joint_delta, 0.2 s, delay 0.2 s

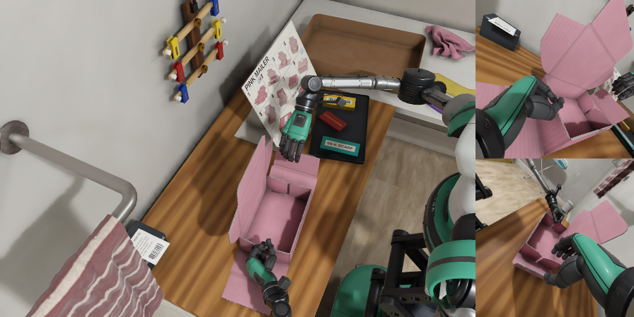R joints 63 52 -56 88 109 -76 -62, 493 -174 161, 0 12 -99, 2 99 12, 46, tips 15 15 124, 21 77 125, 4 77 125, -12 77 122, -27 80 109. L joints 10 42 -27 92 128 -29 -13, 491 116 64, 2 -97 -25, -100 -1 -4, 0, tips 29 -47 119, 18 -47 120, 6 -44 72, -9 -41 65, -21 -39 58. Torso joints 294. Base. Camera 323 652 1195, 26 -56 -79, -93 -38 -4

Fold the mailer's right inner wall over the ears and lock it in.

R394538577402679473300499t500501500i500500500m500500500 L500479500469504482481507t486516505i497485505m500500499r500500500l500500500 B500500500
